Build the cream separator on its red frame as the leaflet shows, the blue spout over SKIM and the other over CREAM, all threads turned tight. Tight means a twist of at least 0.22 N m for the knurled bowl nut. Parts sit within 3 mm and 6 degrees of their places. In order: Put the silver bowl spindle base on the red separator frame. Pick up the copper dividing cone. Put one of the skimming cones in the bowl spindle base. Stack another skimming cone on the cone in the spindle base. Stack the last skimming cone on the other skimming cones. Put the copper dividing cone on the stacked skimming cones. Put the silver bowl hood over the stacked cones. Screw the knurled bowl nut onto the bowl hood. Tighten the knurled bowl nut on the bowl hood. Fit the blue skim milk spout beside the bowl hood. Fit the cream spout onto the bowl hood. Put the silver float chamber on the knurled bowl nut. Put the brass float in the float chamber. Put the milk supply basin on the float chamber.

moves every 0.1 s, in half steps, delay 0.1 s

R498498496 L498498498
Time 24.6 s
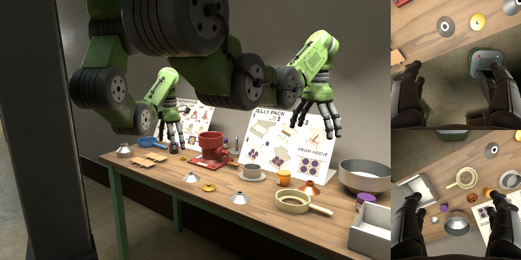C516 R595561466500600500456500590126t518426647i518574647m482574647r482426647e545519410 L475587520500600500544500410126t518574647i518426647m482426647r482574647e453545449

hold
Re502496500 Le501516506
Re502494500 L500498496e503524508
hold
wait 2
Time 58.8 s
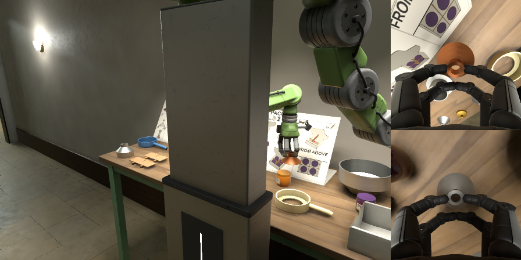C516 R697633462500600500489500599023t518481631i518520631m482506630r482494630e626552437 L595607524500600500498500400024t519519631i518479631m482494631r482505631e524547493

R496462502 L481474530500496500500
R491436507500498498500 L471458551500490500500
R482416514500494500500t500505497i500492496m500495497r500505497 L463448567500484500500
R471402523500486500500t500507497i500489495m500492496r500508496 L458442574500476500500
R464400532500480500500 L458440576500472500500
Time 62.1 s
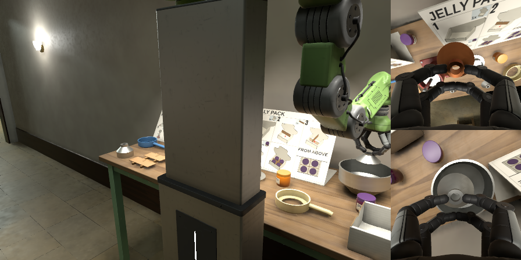C516 R663595494499600500456500590022t518481632i518519632m482506630r482494630e603549446 L564563581499600501554501416024t519519631i518479631m482494631r482505631e521523519

B484544490
B482550488
B480555487
B479559486
B478563486
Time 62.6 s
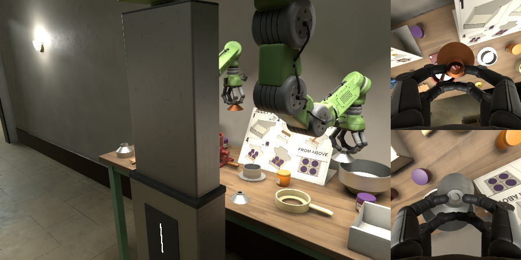C516 R642595498500600500459500591022t518481632i518519632m482506630r482494630e580549452 L546564589500600500551500414024t519519631i518479631m482494631r482505631e501523529

B477566485
B476567485
B476567485
B476566485
B477565485
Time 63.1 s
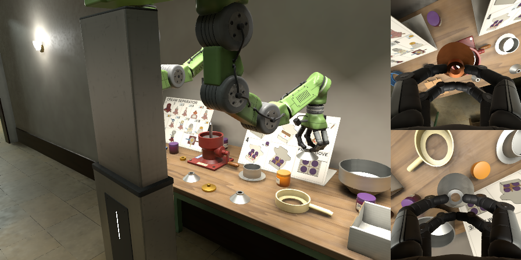C516 R608595507500600500464500593022t518481632i518519632m482506630r482494630e547549463 L517564603500600500546500411024t519519631i518479631m482494631r482505631e472523544

B477564485
B479560486
B480556488
B482550489
B483545490
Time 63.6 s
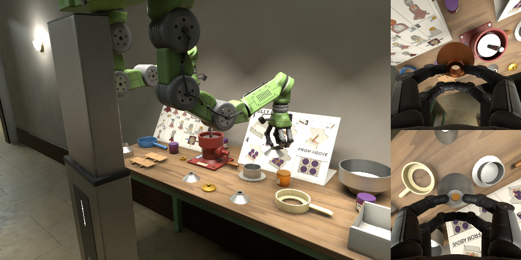C516 R580595516500600500469500595022t518481632i518519632m482506630r482494630e516549475 L494564617500600500542500409024t519519631i518479631m482494631r482505631e446523560

B486538491
B489532493
B491524494
B494516496
B497508498
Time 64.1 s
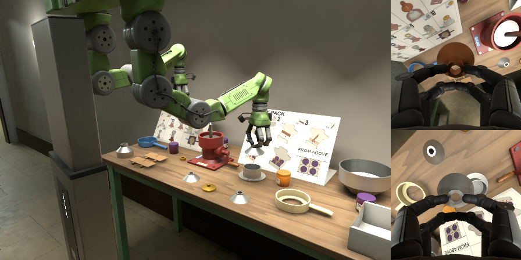C516 R564595521500600500472500596022t518481632i518519632m482506630r482494630e498549483 L481564625500600500539500408024t519519631i518479631m482494631r482505631e430523570

hold
hold
hold
hold
hold
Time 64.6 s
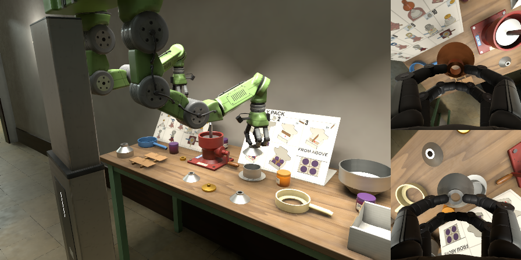C516 R562595522500600500472500596022t518481632i518519632m482506630r482494630e497549484 L480564625500600500539500408024t519519631i518479631m482494631r482505631e429523571

hold
hold
hold
hold
R498498500
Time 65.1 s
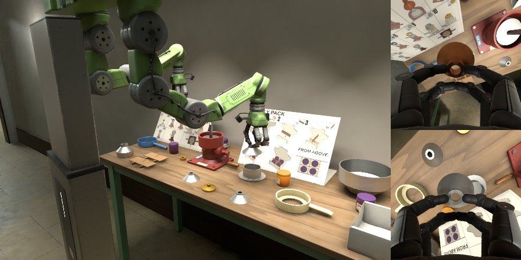C516 R561595522500600500472500596022t518481632i518519632m482506630r482494630e496549484 L479564626500600500539500408024t519519631i518479631m482494631r482505631e429523571

R488488517500498500500
R476478538500496500500
R461468562500490500500
R452460577500482500500
R447454587500476500500
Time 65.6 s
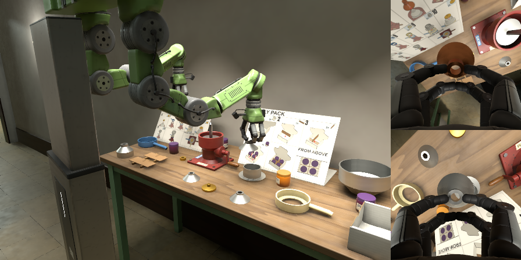C516 R557591529500600500469500595022t518481632i518519632m482506630r482494630e496547487 L479564625500600500539500408024t519519631i518479631m482494631r482505631e429523571

R446454591500472500500
R446454591502470500500
R448454589502468502500
R446456591500468502500
R446458593500466500500
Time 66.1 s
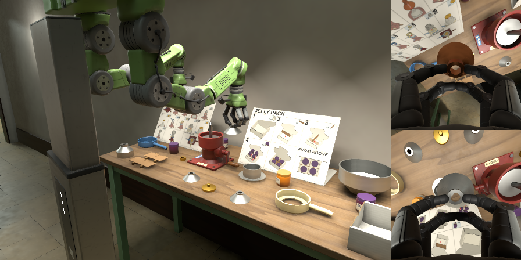C516 R543580553500600500446500584022t518481632i518519632m482506630r482494630e494539498 L479564626500600500539500408024t519519631i518479631m482494631r482505631e429523571

R444468595502468500500e494458558 Lt500492497e502502502
R444478595502470500500
R444492593502476500500
R446506589502480500500
R454512574502488500500
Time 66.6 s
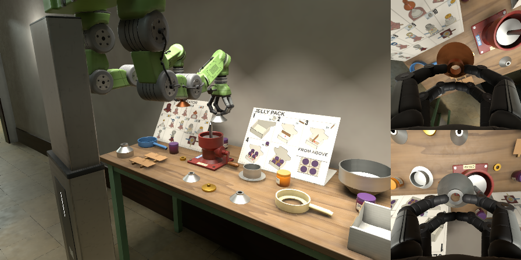C516 R530573576500600499426501568022t518481632i518519632m482506630r482494630e492530514 L479564626500600500539500408024t519519631i518479631m482494631r482505631e429523571

R466512555502494500500
R479510532
R488504515
R496500504
hold
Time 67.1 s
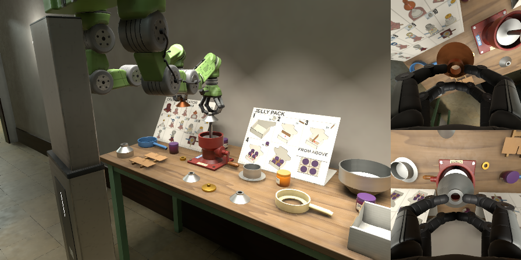C516 R521576592500600499421500562022t518481632i518519632m482506630r482494630e490527523 L479564626500600500539500408024t519519631i518479631m482494631r482505631e429523571

hold
hold
Rt500510495i500487494
hold
hold
hold
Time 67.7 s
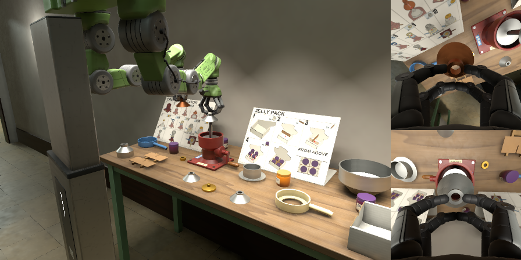C516 R521576593500600500421500562022t518481631i518519632m482506630r482494630e490527523 L479564626500600500539500408024t519519631i518479631m482494631r482505631e429523571

hold
R501498494
hold
hold
hold
R501514494500500502500
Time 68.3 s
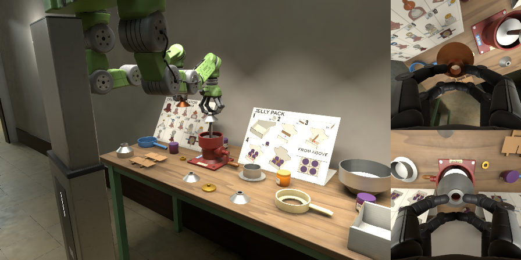C516 R521576592500600500421500562022t518481631i518520632m482506630r482494630e490527523 L479564626500600500539500408024t519519631i518479631m482494631r482505631e429523571

R503530492502500504500e508522501
R503542494e506526499
R502546496
R500548496500500500500
R498550496
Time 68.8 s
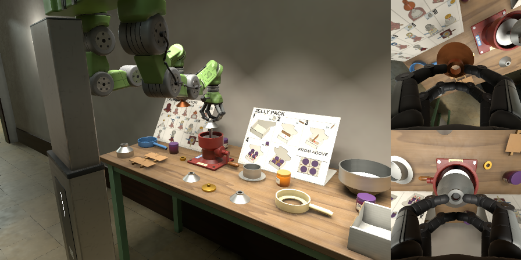C516 R522586592498600500421498562022t518482631i518520632m482506630r482494630e490532522 L479564626500600500539500408024t519519631i518479631m482494631r482505631e429523571

R498548496
R498542496
R500530496
R500520496
R500514496
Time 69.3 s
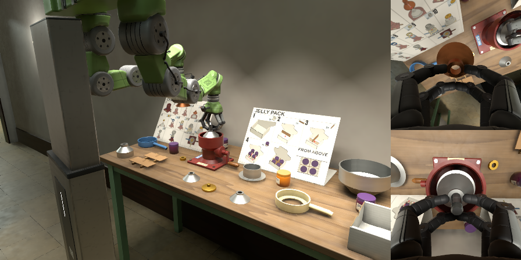C516 R521597592498600500421498562022t518482631i518520632m482506630r482494630e490536521 L479564626500600500539500408024t519519631i518479631m482494631r482505631e429523571

R498508496
R498504496
Lt500491495
hold
hold
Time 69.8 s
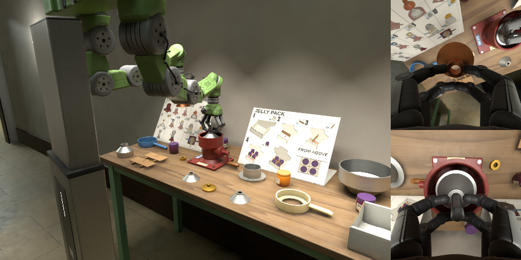C516 R521599592498600500421498562022t518482631i518520633m482506630r482494630e490537521 L479564626500600500539500408024t519519631i518479631m482494631r482505631e429523571

Rt500504497i500492496m500495497r500505497
R500500496t500499500i500499500m500499500r500501500
Ri500501500m500501500r500499500
R498496496t500498500i500502500m500502500r500498500
R498476496t500497500i500503500m500502499r500498499
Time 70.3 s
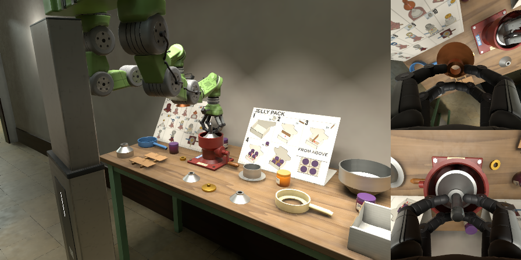C516 R521599592498600500421498562023t518481631i518520633m482507631r482493631e490537521 L479564626500600500539500408024t519519631i518479631m482494631r482505631e429523571

R498450498t500496500i500504500m500506500r500494500
R498420498t500493499i500508498m500515500r500485500
R495406489t500490501i500510499m500518501r500482501
R478412463500498500500t500494500i500507498m500514500r500486500
R459432435500496500500t500499500i500502499
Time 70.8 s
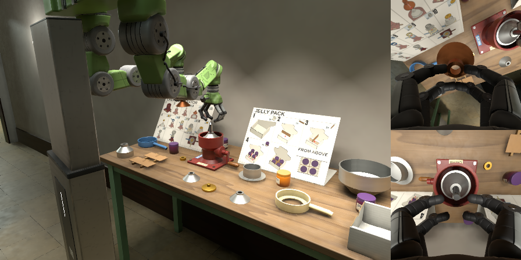C516 R521582591498600501421498562043t518471632i518530631m482523631r482477631e490532521 L479564626500600500539500408024t519519631i518479631m482494631r482505631e429523571

R445460412498492500500i500498500
R440484403498490500500i500497500
R442514405498490502500
R447542412498490502500e459526415 Le502502502
R456570423498490500500
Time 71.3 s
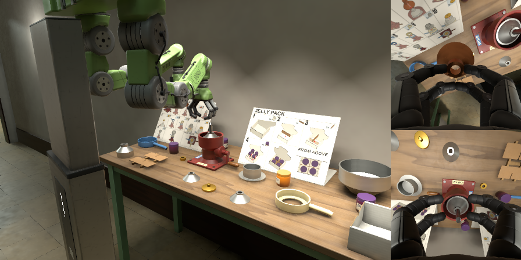C516 R507577569499600501417499556041t518472631i518528631m482527630r482473630e480536502 L479564625500600500539500408024t519519631i518479631m482494631r482505631e429523571

R466588436498490500500
R474600445498490500500
R477600449498492500500
R477602451498494500500
R479596456500494500500
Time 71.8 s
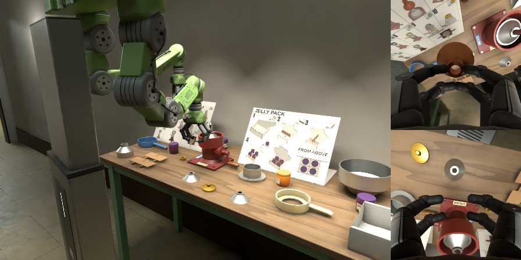C516 R500599555500600500413500549040t518472631i518528631m482527630r482473630e472549484 L479564626500600500539500408024t519519631i518479631m482494631r482505631e429524571

R482580462
R485560470
R492536481
R495520489
hold
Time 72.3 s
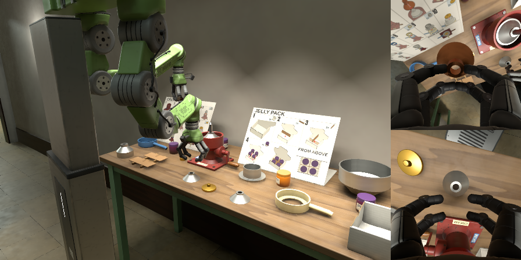C516 R496617546500600500412500547040t518472631i518528631m482527630r482473630e468556474 L479564626500600500539500408024t519519631i518479631m482494631r482505631e429524571

R498500498
hold
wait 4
R500500500
hold
hold
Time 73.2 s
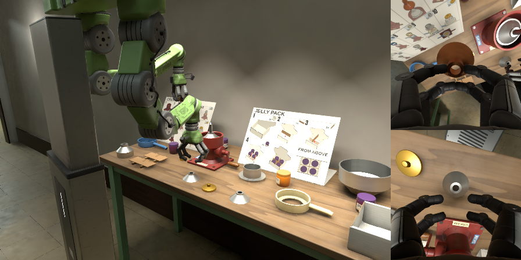C516 R495618546500600500412500547040t518472631i518528631m482527630r482473630e468556474 L479564626500600500539500408024t519519631i518479631m482494631r482505631e429524571

hold
R498516498
R498534500
R498550500
R498554500
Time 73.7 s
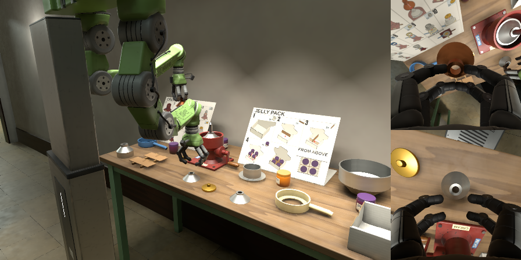C516 R495622546500600500412500547040t518472631i518528631m482527630r482473630e468557474 L479564626500600500539500408024t519519631i518479631m482494631r482505631e429524571

R498548498
R498534498
R498520498
R498510498
R500504498
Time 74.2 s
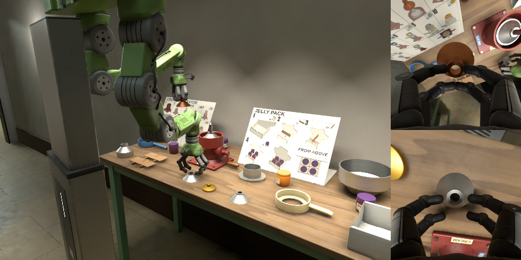C516 R495633546500600500412500547040t518472631i518528631m482527630r482473630e468559475 L479564626500600500539500408024t519519631i518479631m482494631r482505631e429524571

hold
hold
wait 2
R498498498t500505499i500495500m500495500r500505500
hold
Rt500504500i500495500m500495500r500505500 Li501512495
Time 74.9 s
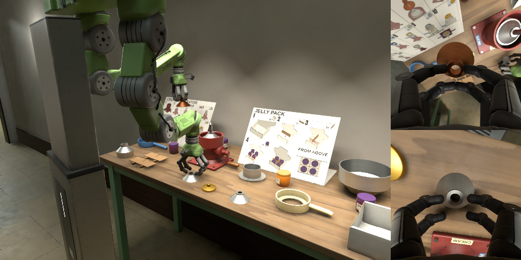C516 R495634546500600500412500547035t518474631i518526631m482525630r482475630e468559475 L479564626500600500539500408024t519519631i518479631m482494631r482505631e429524571

Rt500502500i500495500m500495500r500505500
Rt500502500i500495500m500495500r500505500
Rt500503500i500495500m500495500r500505500
Rt500499500i500500499m500495500r500505500
Rt500498500i500501500m500495500r500505500
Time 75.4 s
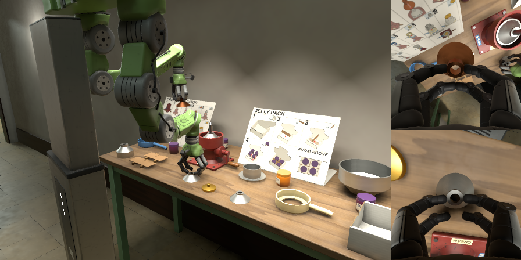C516 R495634546500600500412500547026t518478631i518520631m482518630r482482630e468559475 L479564626500600500539500408024t519519631i518479631m482494631r482505631e429524571

Rm500495500r500505500
Rm500495500r500505500
Rm500495500r500505500
Rm500495500r500505500
Rm500495500r500505500
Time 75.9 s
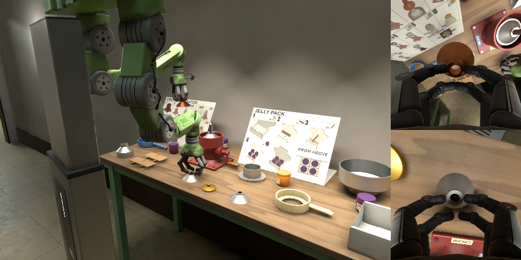C516 R495634546500600500412500547029t518476631i518521631m482511630r482489630e468559475 L479564626500600500539500408024t519519631i518479631m482494631r482505631e429524571

Rm500495500r500505500
Rt500505499i500498499m500499499r500501499
Rt500508498i500493497m500495497r500505497
Rt500505500i500495500m500497500r500503500
Rt500504500i500496499m500497499r500503499
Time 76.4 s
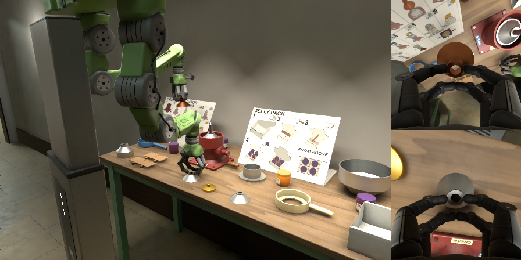C516 R495634546500600500412500547025t518480630i518520630m482506630r482494630e468559475 L479564626500600500539500408024t519519631i518479631m482494631r482505631e429524571

Rt500505498i500494497m500495497r500505497
Ri500494497
hold
hold
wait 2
R498490498
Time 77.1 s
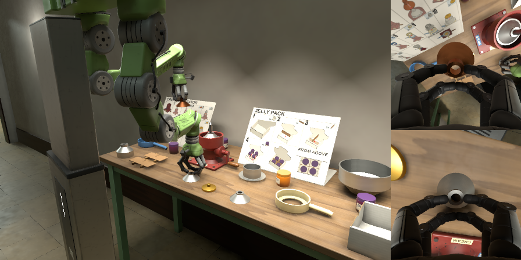C516 R495633546500600500412500547024t518481630i518520630m482506630r482494630e468559475 L479564626500600500539500408024t519519631i518479631m482494631r482505631e429524571

R500474498
R504448504500498498500
R507422509t500506498i500491497m500493497r500508497
R512402517500494500500m500492496r500508496
R518396524500492502500t500507497i500489495m500491495r500509495
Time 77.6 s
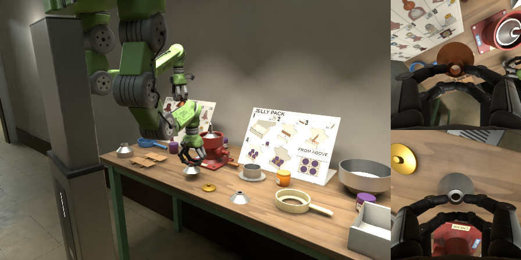C516 R496621548500600500411500546023t518481631i518520631m482506630r482494630e468557475 L479564626500600500539500408024t519519631i518479631m482494631r482505631e429524571

R521394530500490502500
R525392533498486500500t500508496i500488494m500489494r500511494
R527394535498486500500
R526394537500486500500
R528400541500484500500
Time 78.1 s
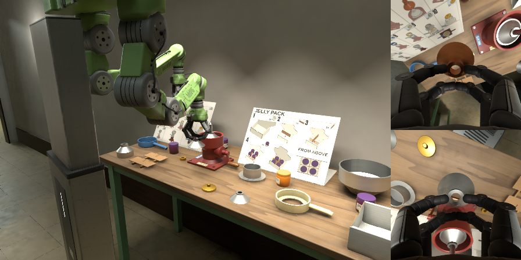C516 R502596555500600500407500537023t518481631i518520631m482506631r482495631e473548485 L479564626500600500539500408024t519519631i518479631m482494631r482505631e429524571

R529404549500484500500
R532418564500484500500
R536440580500484500500
R541468591500486500500
R540494595500488500500
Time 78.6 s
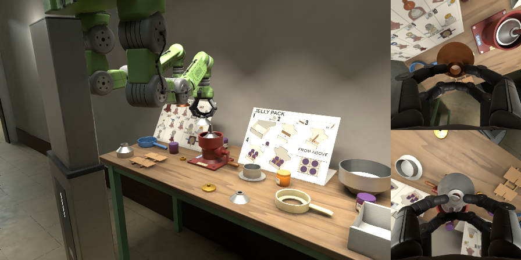C516 R511573573500600499402500522023t518481631i518520631m482506631r482495631e481533503 L479564626500600500539500408024t519519631i518479631m482494631r482505631e429524571

R535510586
R527514569502496498500
R517512546
R510508523
R503504508
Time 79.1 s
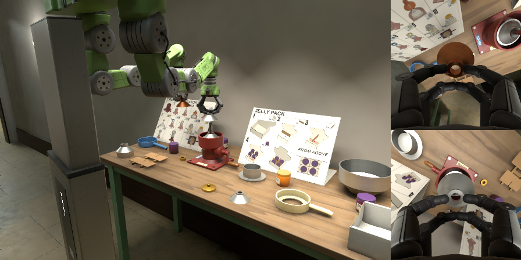C516 R518575592499600498401500517023t518481631i518520631m482506631r482495631e489526522 L479564626500600500539500408024t519519631i518479631m482494631r482505631e429524571

hold
hold
hold
hold
hold
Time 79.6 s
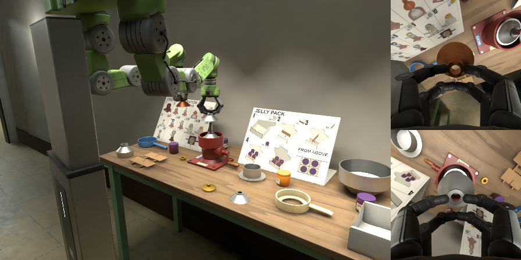C516 R519576593500600499401500517023t518481631i518520631m482506631r482495631e489526523 L479564626500600500539500408024t519519631i518479631m482494631r482505631e429524571

hold
Rt500509495i500487494r500511493
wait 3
R500518496
R502538496500500498500 Li501512495
R502552496
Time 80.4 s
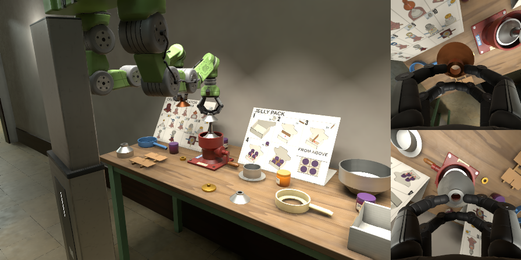C516 R519577593500600499401500517023t518481631i518520631m482506631r482495631e489526523 L479564626500600500539500408024t519519631i518479631m482494631r482505631e429524571

R500554496
R498556496
R498554496
R498542496
R498528496
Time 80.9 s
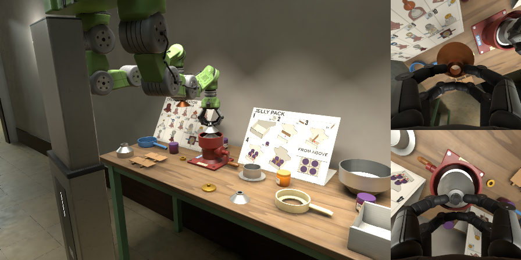C516 R519592593501600499401501517023t518481631i518520631m482506631r482495631e489532522 L479564626500600500539500408024t519519631i518479631m482494631r482505631e429524571

R500516498
R500512498
hold
R498500496 Li501512495
hold
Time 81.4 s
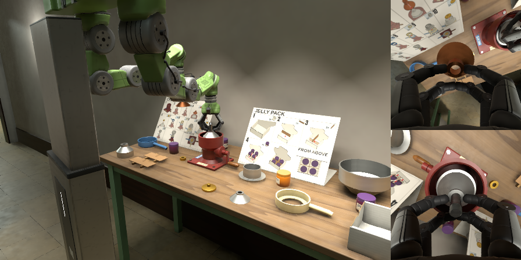C516 R519597593501600499401501517023t518481631i518520631m482506631r482495631e489534522 L479564626500600500539500408024t519519631i518479631m482494631r482505631e429524571

hold
Li501512495
Li501512495
Li501512495
Li501512495
Li501512495
R501498494 Li501512495
Li501512495
Li501512495
Li501512495
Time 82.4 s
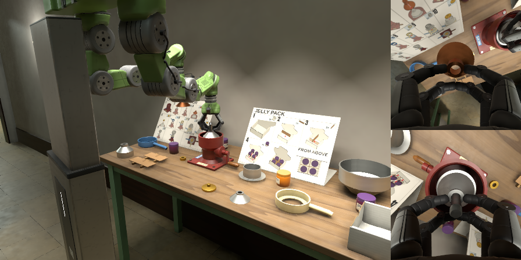C516 R519597593501600499401501517023t518481631i518520631m482506631r482495631e488535522 L479564626500600500539500408024t519519631i518479631m482494631r482505631e429524571

Li501512495
Rt500505498i500494498m500494497r500506497 Li501512495
R498500498t501500500i500499500m500499500r500501500 Li501512495
Rt500499500i500501500m500501500r500499500 Li501512495
R498500496t500498500i500502500m500502500r500498500 Li501512495
R498488496t500497500i500503500m500502499r500498499 Li501512495
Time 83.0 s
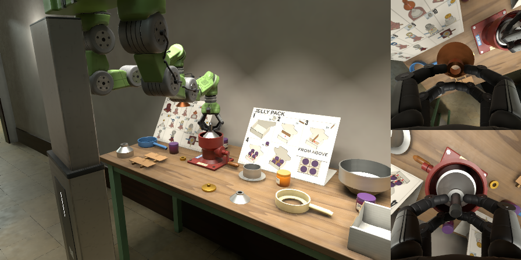C516 R519597593501600499401501517023t519481631i518520631m482507632r482494632e488534522 L479564626500600500539500408024t519519631i518479631m482494631r482505631e429524571

R500466496t500496500i500504500m500503499r500497499 Li501512495
R500438496t500493500i500508500m500512500r500488500 Li501512495
R501412494t500490501i500512502m500519500r500480500 Li501512495
R505410472500504500500t500494500i500508500 Li501512495
R513428437500508500500t500499500i500503499 Li501512495
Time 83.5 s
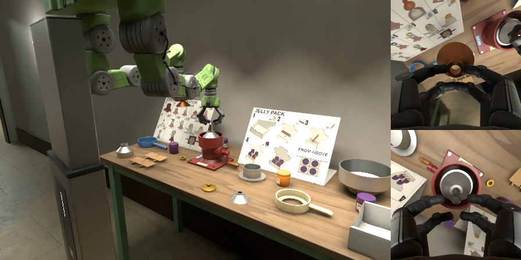C516 R519586593501600500401501517041t519472632i518529632m482518631r482482631e488531522 L479564626500600500539500408024t519519631i518479631m482494631r482505631e429524571

R522452408498514500500t500502499i500498498 Li501512495
R525474392498518502500i500496499r500499500 Li501512495
R528494388500522502500e495526429 Li501512495
R528512388500524502500i500497500 Li501512495
R525528392498526502500 Li501512495
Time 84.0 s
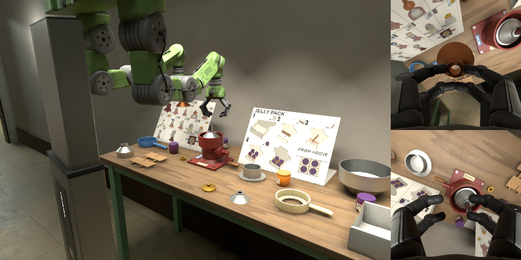C516 R525575571501600501404501529042t519472631i518529631m482528631r482472631e487533506 L479564626500600500539500408024t519519631i518479631m482494631r482505631e429524571

R525542398498528502500 Li501512495
R525552400498528500500 Li501512495
R522556402498526500500 Li501512495
R522560406498526500500 Li501512495
R522560408500526500500 Li501512495
